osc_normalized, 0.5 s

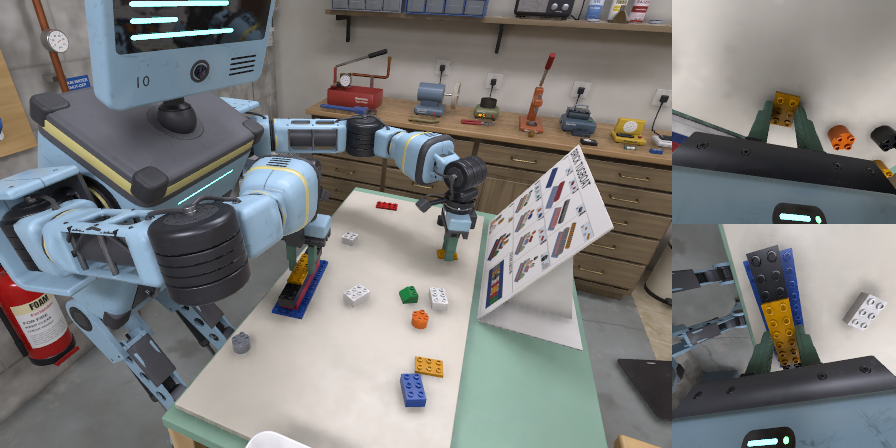R 364 25 67, 1 0 -100, 99 12 1, 31. L 642 270 26, 0 0 -100, -26 97 0, 31. Base. Camera 661 -563 571, -30 80 -52, 93 37 3

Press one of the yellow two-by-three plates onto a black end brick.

[0.005, 0.004, 0.079, 0.000, 0.000, 0.000, 1.00, 0.003, 0.001, -0.002, 0.000, 0.000, 0.000, 1.00, 0.000, 0.000, 0.000]
